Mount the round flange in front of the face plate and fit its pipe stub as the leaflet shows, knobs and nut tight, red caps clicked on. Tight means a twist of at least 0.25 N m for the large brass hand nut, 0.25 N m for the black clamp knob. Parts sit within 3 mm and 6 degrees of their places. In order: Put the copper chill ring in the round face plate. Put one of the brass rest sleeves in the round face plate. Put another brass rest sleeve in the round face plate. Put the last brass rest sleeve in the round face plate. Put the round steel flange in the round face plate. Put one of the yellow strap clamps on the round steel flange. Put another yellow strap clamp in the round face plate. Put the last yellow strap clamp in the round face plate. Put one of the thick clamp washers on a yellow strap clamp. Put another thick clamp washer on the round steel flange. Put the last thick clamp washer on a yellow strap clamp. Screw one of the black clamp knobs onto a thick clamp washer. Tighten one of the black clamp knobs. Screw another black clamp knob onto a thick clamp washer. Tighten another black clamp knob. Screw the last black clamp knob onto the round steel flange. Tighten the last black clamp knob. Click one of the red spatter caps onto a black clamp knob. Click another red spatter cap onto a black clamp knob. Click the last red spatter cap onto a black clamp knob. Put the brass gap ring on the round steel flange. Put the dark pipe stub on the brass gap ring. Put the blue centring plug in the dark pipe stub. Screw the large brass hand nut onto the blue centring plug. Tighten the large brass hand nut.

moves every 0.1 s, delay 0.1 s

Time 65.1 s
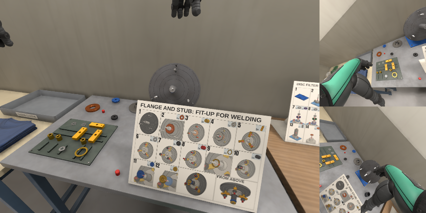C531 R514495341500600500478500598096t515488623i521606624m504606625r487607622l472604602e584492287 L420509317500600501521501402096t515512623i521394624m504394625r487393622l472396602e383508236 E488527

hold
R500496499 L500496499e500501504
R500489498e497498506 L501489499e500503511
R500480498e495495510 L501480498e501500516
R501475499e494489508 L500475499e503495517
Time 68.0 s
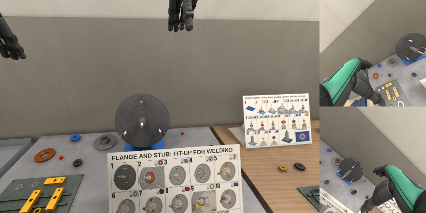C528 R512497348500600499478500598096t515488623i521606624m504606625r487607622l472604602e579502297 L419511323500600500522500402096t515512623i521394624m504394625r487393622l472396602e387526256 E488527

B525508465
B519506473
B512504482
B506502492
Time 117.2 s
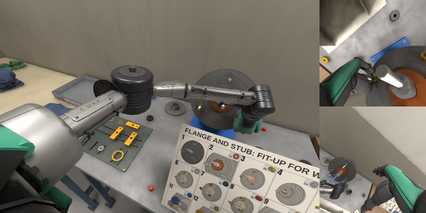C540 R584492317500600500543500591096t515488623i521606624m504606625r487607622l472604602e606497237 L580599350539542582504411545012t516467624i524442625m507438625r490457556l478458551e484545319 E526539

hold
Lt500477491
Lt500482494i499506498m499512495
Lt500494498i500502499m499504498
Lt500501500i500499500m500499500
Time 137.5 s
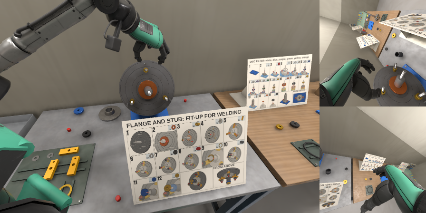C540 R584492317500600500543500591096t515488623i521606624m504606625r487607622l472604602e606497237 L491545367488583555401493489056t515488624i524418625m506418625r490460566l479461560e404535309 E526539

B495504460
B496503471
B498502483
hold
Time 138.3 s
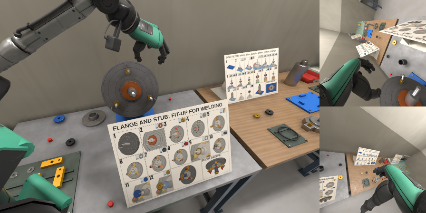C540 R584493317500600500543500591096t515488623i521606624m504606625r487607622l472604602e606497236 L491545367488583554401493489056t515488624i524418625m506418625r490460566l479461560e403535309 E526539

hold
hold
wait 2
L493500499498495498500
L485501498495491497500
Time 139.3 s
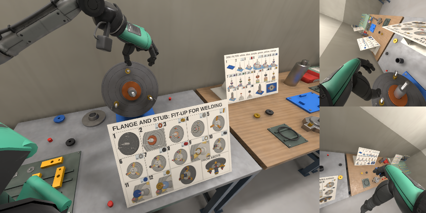C540 R584493317499600500543500591096t515488623i521606624m504606625r487607622l472604602e606497236 L477548365485589543405499470056t515488624i524418625m506418625r490460566l479461560e392533297 E526539

L447518493491485494500
L448518493492485494500
L448518494492486494500
L448520495492486495500e486494459
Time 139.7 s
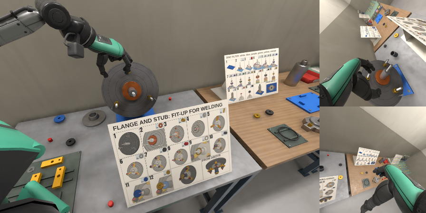C540 R584492317500600500543500591096t515488623i521606624m504606625r487607622l472604602e606497236 L455556362486595529414502449056t515488624i524418625m506418625r490460566l479461560e382529278 E526539

L448523498492486495500
L450526502492486495500
L452529507492486495500
L455533511492486496500
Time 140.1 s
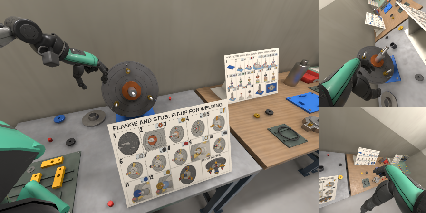C540 R584492317500600500543500591096t515488623i521606624m504606625r487607622l472604602e606497237 L434566361489598515426502433056t515488624i524418625m506418625r490460566l479461560e379527266 E526539

L460536516493487497500
L465539521494488498500
L472541526494489498500
L478542530495490499500
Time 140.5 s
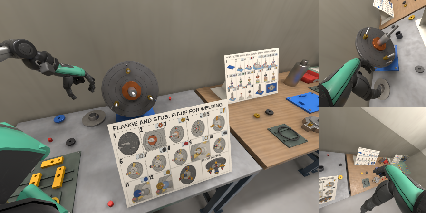C540 R584492317500600500543500591096t515488623i521606624m504606625r487607622l472604602e606497237 L418582368493600503439498420056t515488624i524418625m506418625r490460566l479461560e380528271 E526539

L484542534496491500500
L489543536497492501500
L492543537497493501500
L493543537497493501500
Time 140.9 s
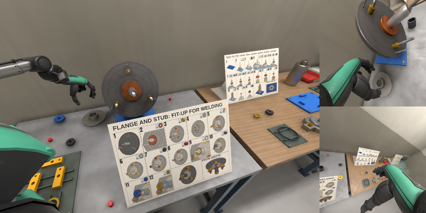C540 R584492317500600500543500591096t515488623i521606624m504606625r487607622l472604602e606497236 L411600382494600495450493414056t515488624i524418625m506418625r490460566l479461560e386534286 E526539

L493543536498493501500
L494542533498494501500
L495537526499496501500
L498529519499497500500
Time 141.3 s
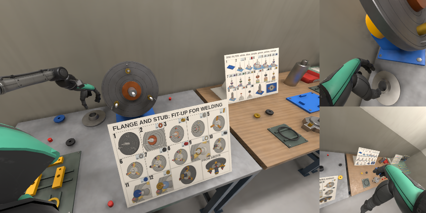C540 R584492317500600500543500590096t515488623i521606624m504606625r487607622l472604602e606497236 L408616394494599490458488410056t515488624i524418625m506418625r490460566l479461560e393541298 E526539

L499520511500498500500
L501514505
L500508502
hold
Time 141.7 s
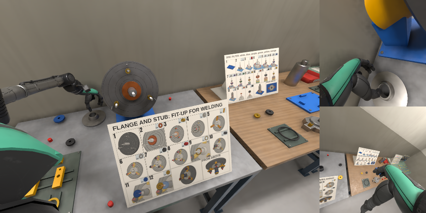C540 R584492317500600500543500591096t515488623i521606624m504606625r487607622l472604602e606497236 L407626399495599489460487409056t515488624i524418625m506418625r490460566l479461560e401548305 E526539

hold
L501500500
hold
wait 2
L503505500
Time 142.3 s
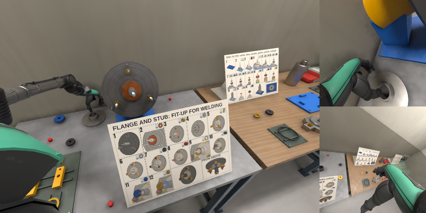C540 R584492317500600500543500591096t515488623i521606624m504606625r487607622l472604602e606497236 L407627400495599489460488409056t515488624i524418625m506418625r490460566l479461560e401548305 E526539

L505511501500499500500
L504517501e508504507
L502519501e509505506
L500518500
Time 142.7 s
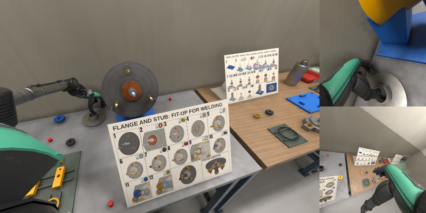C540 R584493317500600500543500591096t515488623i521606624m504606625r487607622l472604602e606497236 L408633400495599489461488409056t515488624i524418625m506418625r490460566l479461560e404550307 E526539

L500516499
L500510500
L501505500
L500504499
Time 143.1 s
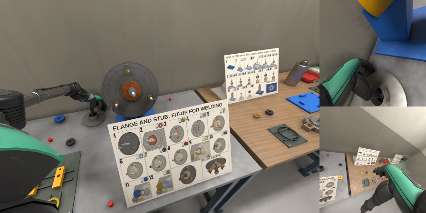C540 R584492317500600500543500591096t515488623i521606624m504606625r487607622l472604602e606497237 L408637401495599490461489409055t515488624i524419625m506418625r490460566l479461560e406552309 E526539

Li500499501m500499501
hold
Li500498501
Lt500497500i500502500m500502500
L500503499t500495500i500505500m500505500
L500502499t500495500
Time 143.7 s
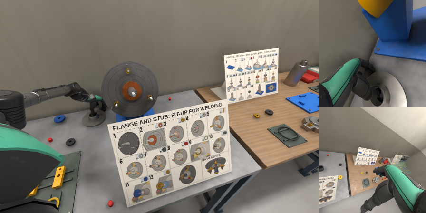C540 R584493317500600500543500591096t515488623i521606624m504606625r487607622l472604602e606497237 L409637401495599490461489408051t515486624i524420625m506421625r490460566l479461560e405552308 E526539

Lt500496500i500505500m500505500
Lt500501500i500505500m500505500
Li500505500m500505500
Li500505500m500505500
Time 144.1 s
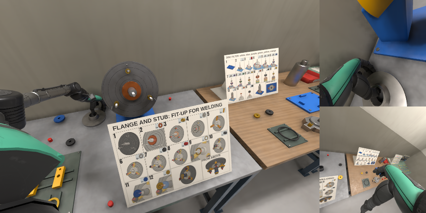C540 R584492317500600500543500591096t515488623i521606624m504606625r487607622l472604602e606497237 L409637401495599490461489409045t515486624i524425625m506426625r490460566l479461560e405552308 E526539

Li500505500m500499500
Li500502500m500499500
Lt501484498i499507499m500507498r500500499l500500499
Lt502470493i498514496m500515495r500500497l500500497
Lt504460487i498520494m499520492
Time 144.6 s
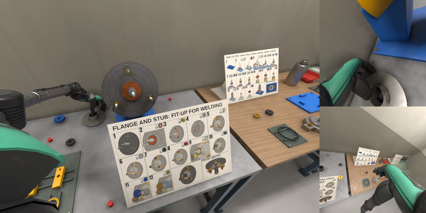C540 R584493317500600500543500591096t515488623i521606624m504606625r487607622l472604602e606497237 L409637401495599490461488409041t515484624i524428626m506428625r490460566l479461559e405552308 E526539

L499501499t504462488r500500497l501500497
Lt504461487i498521494m499521492r500500497
Lr500500497l501499498
Lr500500497l500499498
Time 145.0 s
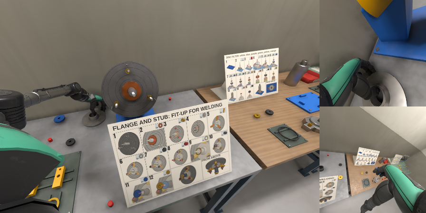C540 R584493317500600500543500591096t515488623i521606624m504606625r487607622l472604602e606497237 L409637400495599489461488409039t515482624i524428625m505428625r490460562l479461555e405552308 E526539

hold
Lr500499497l500500498
Le500504499
Ll500499498e499508497
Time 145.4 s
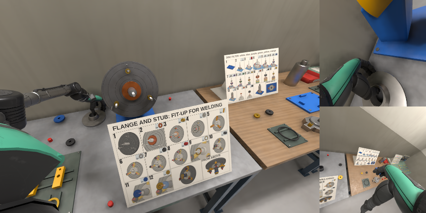C540 R584493317500600500543500591096t515488623i521606624m504606625r487607622l472604602e606497236 L409637400495599489461488409039t515482624i524428625m505428625r490460558l479460553e405553308 E526539

L499501499500500500500
Lr500499499e499510496
Le500512496
Le501511496
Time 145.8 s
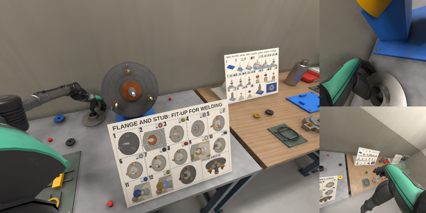C540 R584492317500600500543500591096t515488623i521606624m504606625r487607622l472604602e606497236 L409637400495599490461488409039t515482624i524428625m505428625r490459557l478459551e405557306 E526539

Lm500520493r499499499l500499499e501509497
L500500500e502511497
Le503513497
Le504513497
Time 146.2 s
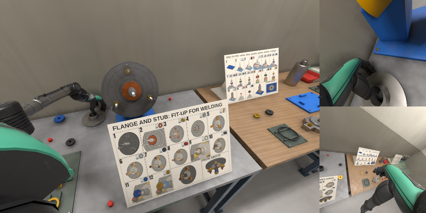C540 R584493317500600500543500590096t515488623i521606624m504606625r487607622l472604602e606497236 L409637400495599489461488409039t515482624i524428625m506428625r490458556l478458551e406561305 E526539

Le504512497
Le505512497
Le506513498
Le507513498
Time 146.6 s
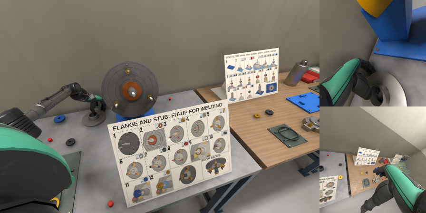C540 R584493317500600500543500591096t515488623i521606624m504606625r487607622l472604602e606497236 L409637400495599489461488409039t515482624i524428625m506428625r490458556l478458551e408566304 E526539

Le508513499
L500500500e509513499
L500498500502500500500e505512496
L499496499504500499500e497510490
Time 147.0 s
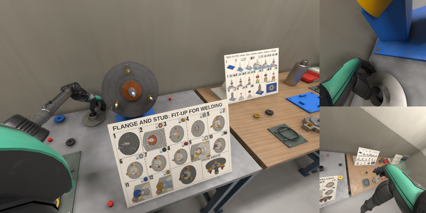C540 R584492317500600500543500591096t515488623i521606624m504606625r487607622l472604602e606497236 L409637400495599490461489409039t515482624i524428625m506428625r490458556l478458551e410572302 E526539

L498492497508500497500e488508483
L498487495511500495500
L498482493514500494500i497522493m500522491r500499500
L498480492517501493500
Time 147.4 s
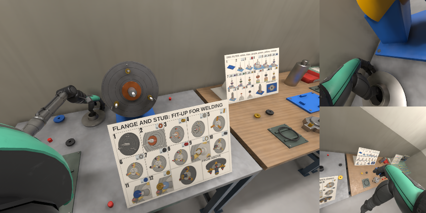C540 R584493317500600500543500591096t515488623i521606624m504606625r487607622l472604602e606497236 L408634398501600504461504408039t515481624i524428625m506428626r490458556l478458551e405575293 E526539

L498480490518501492500
L497481489519500491500
L496483488518500491500
L495483488518500492500
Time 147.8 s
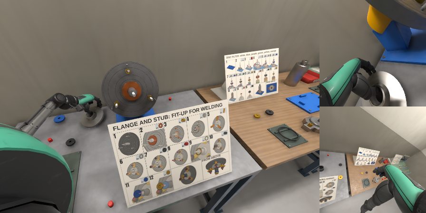C540 R584493317500600500543500591096t515488623i521606624m504606625r487607622l472604602e606497236 L407627395512595530462532413039t515481624i524428625m506428626r490457556l478458551e400581279 E526539

L494484487518500492500
L494485485518501492500
L494485484518501492500
L494486483518500493500
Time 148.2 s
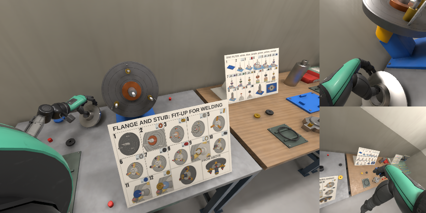C540 R584493317500600500543500591096t515488623i521606624m504606625r487607622l472604602e606497236 L405621391522582553466557425039t515482624i524428625m506428626r490457556l478458551e406591268 E526539

L494485484517500493500
L494484485516500493500
L494480486514501494500
L496475489512501495500t505458486i498518495m499517493
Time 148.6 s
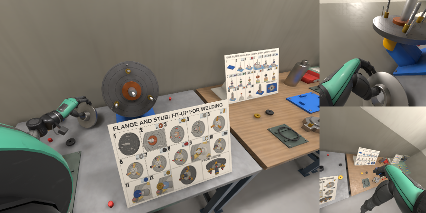C540 R584493317500600500543500591096t515488623i521606624m504606625r487607622l472604602e606497236 L402616385529566570473575440039t515486625i523432624m506432625r490457556l478458551e415598263 E526539

L499470493507500497500i498515496m500514494
L501465495
L504463493498500499500e484493486
L508461488495499499500e479489479
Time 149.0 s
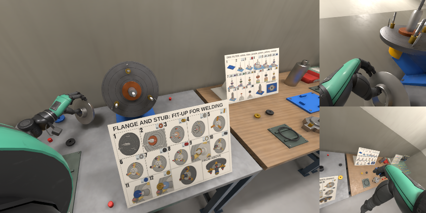C540 R584493317500600500543500591096t515488623i521606624m504606625r487607622l472604602e606497236 L402603383530561573475579445039t517486625i523432625m506432624r490457556l478458551e414597259 E526539

L513462485493498499500t502457486e478487475
L517461485494497499500e479484477
L521462488496499499500e482485482
L524464492499500500500e485487489
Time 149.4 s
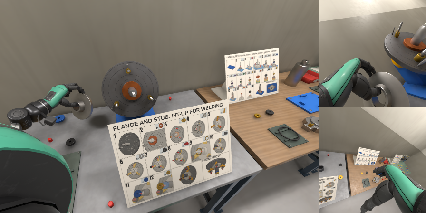C540 R584493317500600500543500591096t515488623i521606624m504606625r487607622l472604602e606497236 L409590378529566569478575438039t516486625i523432625m507432624r490457556l478458551e406592250 E526539

L525465495502501500500e488491494
L526467497504502501500e491493498
L526467498504502501500e492493502
L525467498504502501500e493493504
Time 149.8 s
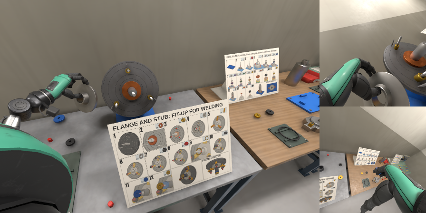C540 R584492317500600500543500591096t515488623i521606624m504606625r487607622l472604602e606497236 L419577377530563572477578442039t516486625i523432625m507432624r490457556l478458551e402589249 E526539

L520470498504502501500e493493504
L514474498503501501500e493493504
L508482498502501501500t501457486m499514495e494495503
hold
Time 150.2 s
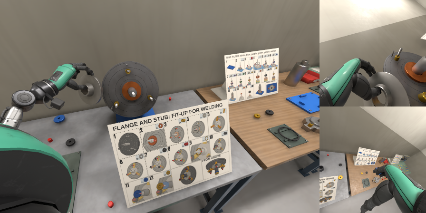C540 R584493317500600500543500590096t515488623i521606624m504606625r487607622l472604602e606497236 L426568377531560574475580446039t516486625i523432625m506432625r490457556l478458551e400587251 E526539

hold
L500496498
hold
B500500503
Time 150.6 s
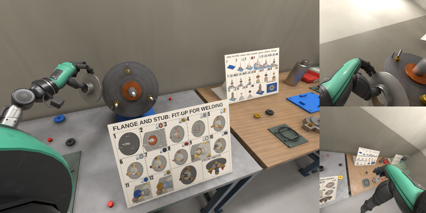C540 R584492317500600500543500591096t515488623i521606624m504606625r487607622l472604602e606497236 L426568377531559574475580446039t515486625i523432625m506432625r490457556l478458551e400587251 E526539

B501499512
B503497524
B505496536
B506495548
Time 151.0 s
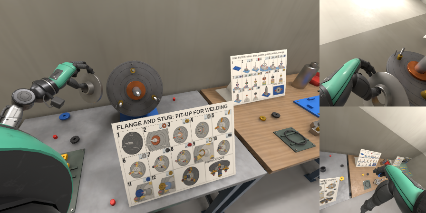C540 R584492317500600500543500591096t515488623i521606624m504606625r487607622l472604602e606497236 L426567377531559574475580446039t515486625i523432625m506432625r490457556l478458551e400587251 E526539

L500496498499500501500 B507494558
B509493566
L500496497 B510493572
B510492577
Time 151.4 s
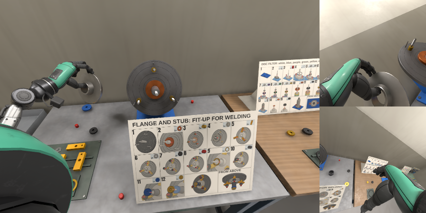C540 R584492317500600500543500591096t515488623i521606624m504606625r487607622l472604602e606497236 L426567377531560574474580446039t515486625i523432625m506432625r490457556l478458551e400587251 E526539

B510492580
B510492581
B510493579
B510493575
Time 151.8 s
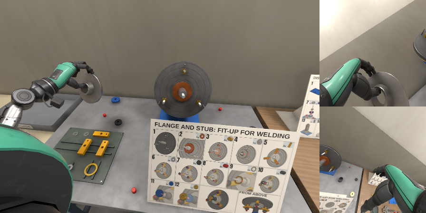C540 R584492317500600500543501591096t515488623i521606624m504606625r487607622l472604602e606497236 L426568377531560574474580446039t515486624i523432625m506432625r490457556l478458551e400587251 E526539

B509493569
B508493561
B507494552
B505496542
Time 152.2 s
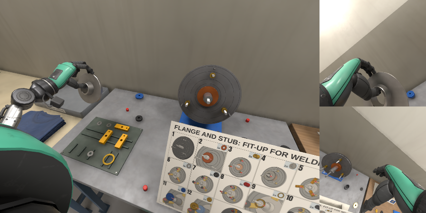C540 R584492317500600500543501591096t515488623i521606624m504606625r487607622l472604602e606497236 L426568377531560574474580446039t515486624i523432625m506432625r490457556l478458551e400587251 E526539

B503497531
B502498518
hold
Lt502457486i499514496
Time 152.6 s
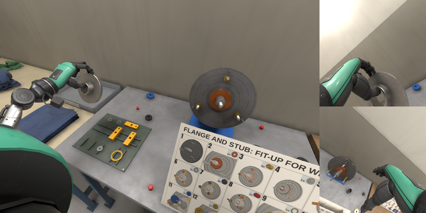C540 R584492317500600500543500591096t515488623i521606624m504606625r487607622l472604602e606497236 L426568377531560574474580446039t515486624i523432625m506432625r490457556l478458551e400587251 E526539

hold
hold
hold
hold
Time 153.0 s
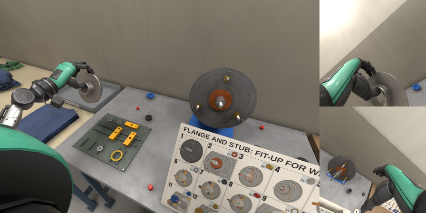C540 R584492317500600500543500591096t515488623i521606624m504606625r487607622l472604602e606497236 L426568377531560574474580446039t514486624i524432625m506432625r490457556l478458551e400587251 E526539

L511492495499502500500
L524489493498503500500
L535490491498505501500
L540494490498505501500
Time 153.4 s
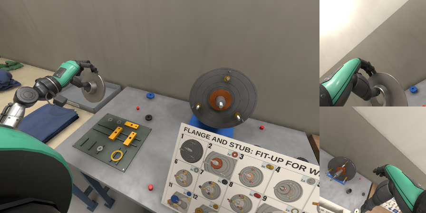C540 R584492317500600500543500591096t515488623i521606624m504606625r487607622l472604602e606497236 L434566376534561571472579446039t513486624i524432625m506432625r490457556l478458551e399586251 E526539

L542496490498506500500
L542497490499506500500t505457486
L542499491499506500500
L542499491498506500500
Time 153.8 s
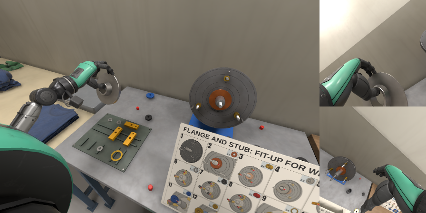C540 R584492317500600500543500590096t515488623i521606624m504606625r487607622l472604602e606497236 L452566373540562567468578447039t514486624i524432625m506432625r490457556l478458551e399586254 E526539

L542498490498506500500
L541498489498506500500
L541499489498505500500
L541498489499505500500
